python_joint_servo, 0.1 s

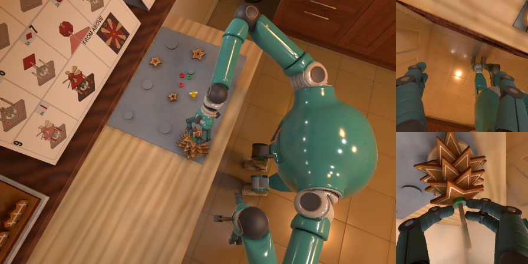R joints 128 63 -93 119 86 -44 -42, 497 2 129, 31 49 -82, -69 71 16, 18, tips 0 -22 130, 12 15 131, -12 12 130. L joints 79 93 -11 130 -57 114 -22, 325 296 229, 1 1 -100, 0 -100 -1, 126, tips 0 75 145, 12 -74 147, -12 -74 147. Torso joints 396. Base. Camera 468 273 1058, 1 -31 -95, -100 -10 2
right.servo_j([2.226, 1.108, -1.628, 2.085, 1.493, -0.768, -0.727])
right.gripper.move(0.018)
right.move_thumb(0.000, -0.022, 0.130)
right.move_index(0.012, 0.015, 0.131)
right.move_middle(-0.012, 0.012, 0.130)
left.servo_j([1.384, 1.626, -0.200, 2.266, -1.001, 1.996, -0.381])
left.gripper.move(0.126)
left.move_thumb(0.000, 0.075, 0.145)
left.move_index(0.012, -0.074, 0.147)
left.move_middle(-0.012, -0.074, 0.147)
torso.move(0.396)
base.move(0.000, 0.000, 0.000)

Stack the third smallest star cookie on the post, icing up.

right.servo_j([2.243, 1.161, -1.613, 2.135, 1.519, -0.787, -0.733])
right.gripper.move(0.044)
right.move_thumb(0.000, -0.035, 0.131)
right.move_index(0.012, 0.033, 0.131)
right.move_middle(-0.012, 0.032, 0.131)
left.servo_j([1.386, 1.625, -0.201, 2.267, -1.000, 1.997, -0.379])
